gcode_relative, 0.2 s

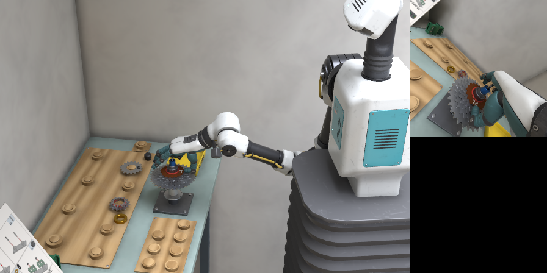R 467 -296 123, 27 -12 -96, 95 -12 28, 79, tips 16 16 107, 22 113 121, 4 106 125, -10 40 66, -21 39 60. Base. Camera 494 1291 1208, -6 -85 -52, -100 7 0

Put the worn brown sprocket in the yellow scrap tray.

G91 G1 X0.1 Y-0.3 Z3.9 A0.0 B0.0 C0.0 S78.3
